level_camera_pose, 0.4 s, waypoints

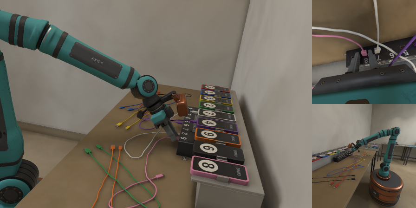R 118 471 855, 60 79 -12, 21 0 98, 25. Camera 513, 4 37 93, 100 -10 0
R529618464560579488521500598025

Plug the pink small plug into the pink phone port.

R525604462557582494510500599025
